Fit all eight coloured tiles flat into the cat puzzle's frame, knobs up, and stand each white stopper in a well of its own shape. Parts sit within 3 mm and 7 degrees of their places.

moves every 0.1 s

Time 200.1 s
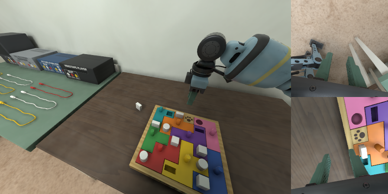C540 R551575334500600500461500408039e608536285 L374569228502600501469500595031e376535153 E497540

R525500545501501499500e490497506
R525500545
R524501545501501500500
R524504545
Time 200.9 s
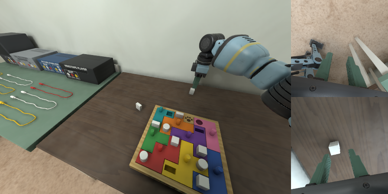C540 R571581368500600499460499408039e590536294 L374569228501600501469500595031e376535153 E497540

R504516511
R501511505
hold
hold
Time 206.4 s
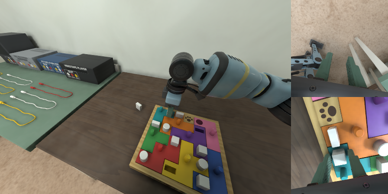C540 R527587324500600500464500407035e597541292 L374569228502600501469500595031e376535153 E497540

R505475500500501500500
R514475499500502500500e509486495
R527481499500504500506e521490489
R540488498500506500500e529495484
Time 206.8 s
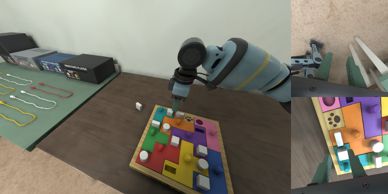C540 R534576324500600501461500408039e601536289 L374569228502600501469500595031e376535153 E497540

R548494497500508500500e536498478
R552498497500508500500
R553501497499508500500
R553501497499508499500
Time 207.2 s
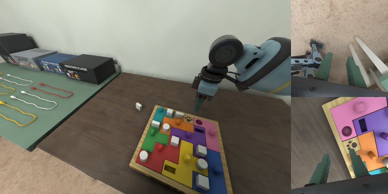C540 R556575323499600500450500414041e617538279 L374569228502600501469500595031e376536153 E497540

R553500497500509499500
R554500497500509500500
R554500497500508500500e525501470
R553500498500508500500e523499469
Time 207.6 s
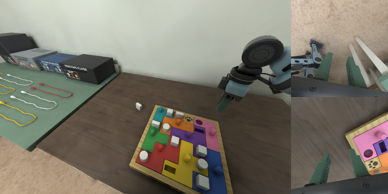C540 R580575321500600500439500421041e630539265 L374569228502600501469500595031e376535153 E497540

R552499498500508500500
R552500498500508500500
R553500498500509499500
R553500498500509499500
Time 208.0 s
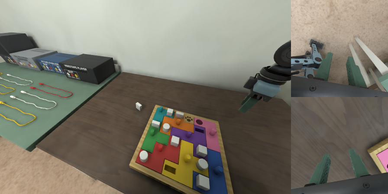C540 R604575320500600500429500429041e637540253 L374569228502600501469500595031e376535153 E497540

R553500498500508500500
R553500498500508500500
R553500498500509500500
R553501498500509500500
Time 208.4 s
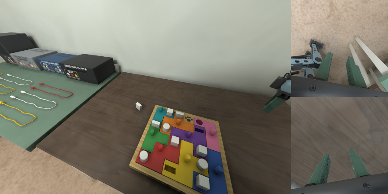C540 R627575319499600500421500439041e641541246 L374569228502600501469500595031e376535153 E497540

R553501498500508499500e504498491
R552500498500508499500e502496495
R552502498500508499500
R553505499500508500500
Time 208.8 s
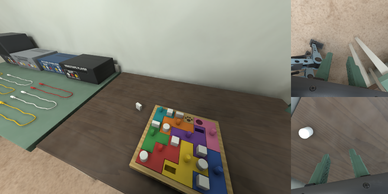C540 R651575317500600499414500450041e641540244 L374569228502600501469500595031e376535153 E497540

R549509499500508500500
R542514500500507499500
R531517501501505499500
R518518501501503499500
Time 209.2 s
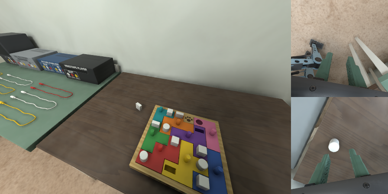C540 R669581316499600499409499459041e640541247 L374569228502600501469500595031e376535153 E497540

R507514501
hold
R500501500
hold
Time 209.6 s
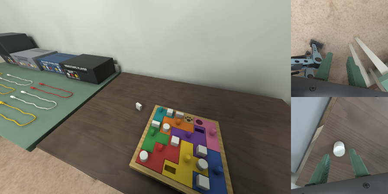C540 R671585316500600500409500460041e640542247 L374569228502600501469500595031e376535153 E497540

hold
R500505499
R501510497
R501512497
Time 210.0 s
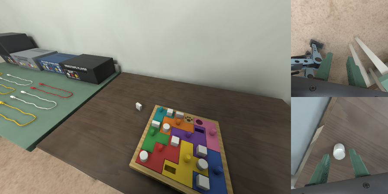C540 R671587315500600500409500460041e641542246 L374569228502600501469500595031e376535153 E497540

R501512498
R500510500
R500507501
hold
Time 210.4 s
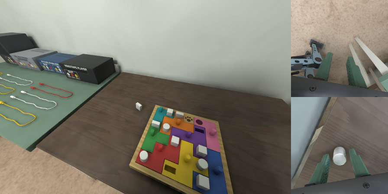C540 R672591315500600500409500460041e641543245 L374569228502600501469500595031e376535153 E497540

R500501500
R500500500500500500460
hold
hold
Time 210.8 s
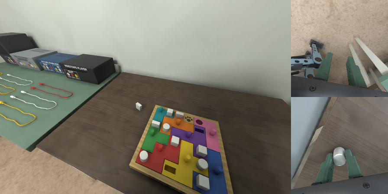C540 R672591315500600500409500460025e641543245 L374569228502600501469500595031e376535153 E497540

hold
hold
hold
R498488500
R495475499
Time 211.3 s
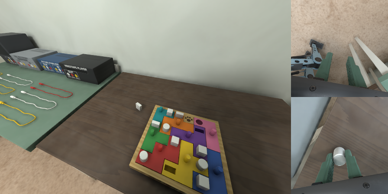C540 R671588315500600500409500460024e641543245 L374569228502600501469500595031e376535153 E497540

R484469499500499499500
R472470498499498500500
R459477498499497500500e503494491
R451485498500497500500
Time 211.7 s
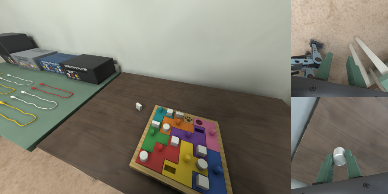C540 R657577315501600500410501457024e642541243 L374570228502600501469500595031e376536153 E497540

R447492497500497501500
R445497498499496501500
R445500498499496501500
R444500498500496501500
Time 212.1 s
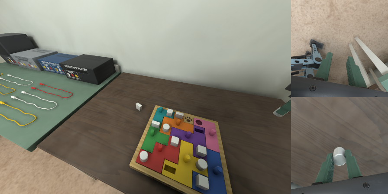C540 R633575315501600500412501452024e642541241 L374570228502600501469500595031e376536153 E497540

R444500498500497501500
R445501498499497501500e496497512 Le501500500
R445501498499496501500e494496516
R445500498500496501500e493497518
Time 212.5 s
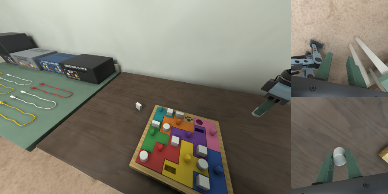C540 R608574314501600500415501447024e641540246 L374569228501600501469500595031e376535153 E497540

R445500498500496501500
R446500498500497501500
R446501498500497501500
R446502498499496500500
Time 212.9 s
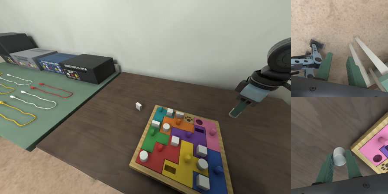C540 R584575313500600500418500443024e636539256 L374569228501600501469500595031e376535153 E497540

R446503498499496500500e480495531
R446505498500496501500
R453508498500497501500
R461512499500498500500
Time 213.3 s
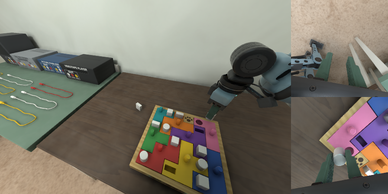C540 R562578313500600500421500438024e626539270 L374570228502600501469500595031e376535153 E497540

R475514500
R487515500500499501500
R496510500500499501500
hold
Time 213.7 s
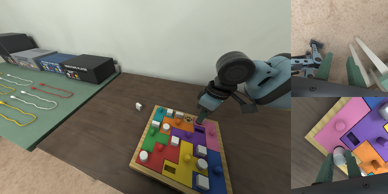C540 R557583313500600500422500437024e622541274 L374569228502600501469500595031e376535153 E497540

R500500500
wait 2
R500502500
R500503500
R500505500
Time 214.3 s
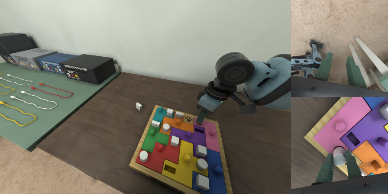C540 R557584313500600500422500437024e622541274 L374569228502600501469500595031e376535153 E497540

R500507500
R500509500
R501509500
R501506500
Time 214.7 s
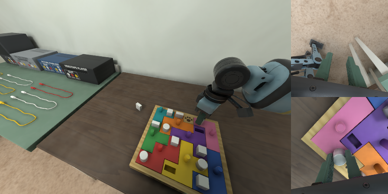C540 R557587313500600500422500437024e623543274 L374569228502600501469500595031e376535153 E497540

R500502500
hold
hold
R500500500500500500513
hold
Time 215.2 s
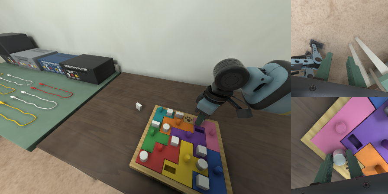C540 R557588313500600500422500437036e623543274 L374569228502600501469500595031e376535153 E497540

hold
hold
R500494500
R500483500
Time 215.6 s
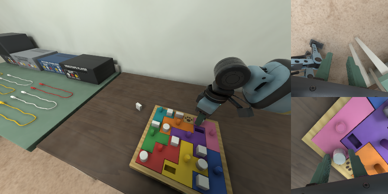C540 R557586312500600500422500437037e623543274 L374569228502600501469500595031e376535153 E497540

R495476502e495488505
R488475505e489484510
R477480509500499500494
R464487513500498500500
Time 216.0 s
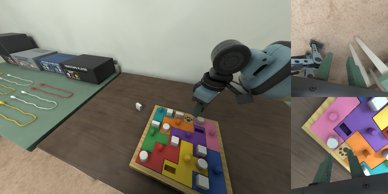C540 R549576316499600500423499437031e618537278 L374569228501600501469500595031e376535153 E497540

R456495516500498500500
R453498519500498500500
R452500519500498500500
R451500518501498500500e453494522
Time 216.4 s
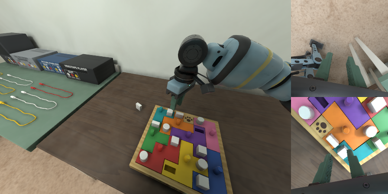C540 R528575324500600499425499434031e599536290 L374569228501600501469500595031e376535153 E497540

R450500518501498500500e453494518
R451500519501497500500e451495515
R451503519500497500500
R451505519500498501500
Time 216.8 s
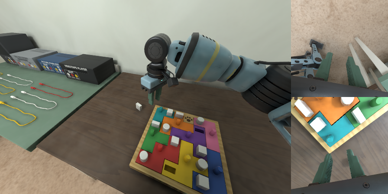C540 R510575331500600499427500432031e577534297 L374569228501600501469500595031e376535153 E497540

R455509518501498501500
R461514515501498500500
R472517511
R484518507
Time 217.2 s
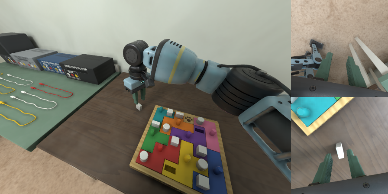C540 R492582337500600499429500430031e558536299 L374569228502600501469500595031e376535153 E497540

R494514504
hold
hold
R500500500
hold
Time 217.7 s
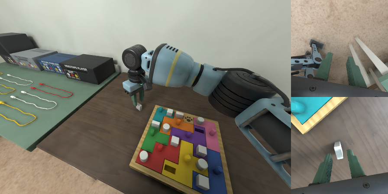C540 R491585338500600500429500430031e557538299 L374569228502600501469500595031e376535153 E497540

R500503500500499500500
R501508500
R501512501500499501500e503503501
R501513501
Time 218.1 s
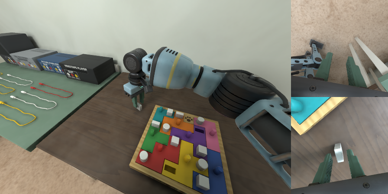C540 R491588338499600500430500429031e557539299 L374569228502600501469500595031e376535153 E497540

R500511500
R500509500
R500506500
hold
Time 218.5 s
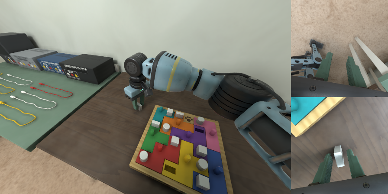C540 R491591338499600500430500429031e558541299 L374569228502600501469500595031e376535153 E497540

hold
R500500500500500500469
hold
hold
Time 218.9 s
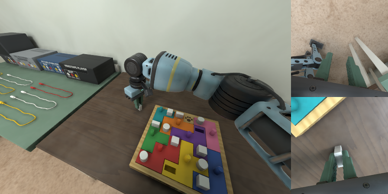C540 R491591338499600500430500429013e558541299 L374569228502600501469500595031e376535153 E497540

hold
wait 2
R500488499
R502477496500499500500
R506471487500497500500
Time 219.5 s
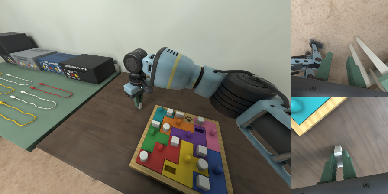C540 R492586337499600500430500428013e558538299 L374569228502600501469500595031e376535153 E497540

R510472476500496499500
R514476465500494499500e525488499
R518484457499493500500e531491498
R520490453499492500500
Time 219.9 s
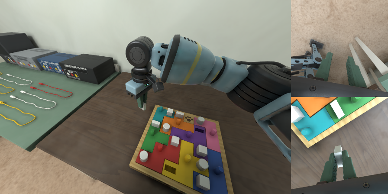C540 R497576323499600501437500423013e569533298 L374569228502600501469500595031e376535153 E497540

R520495451499492500500
R519499451499492499500
R519500452499492499500
R520501451499492499500e521498495
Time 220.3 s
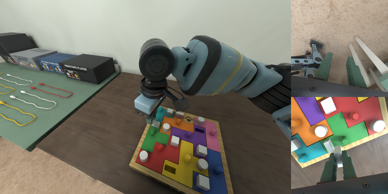C540 R505574302499600501446500416013e581534297 L374569228502600501469500595031e376535153 E497540

R520502451499492500500
R520503452499492500500
R519505453498492500500
R516509460499493499500
